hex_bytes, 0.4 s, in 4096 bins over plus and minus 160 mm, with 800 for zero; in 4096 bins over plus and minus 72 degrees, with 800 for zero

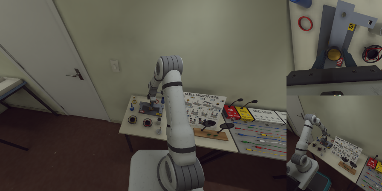R 81 738 602, 0 100 1, 13 1 -99, 46. Base. Camera 849, 0 72 69, 100 0 0

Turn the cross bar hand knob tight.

8088038088027FD24C959800800800
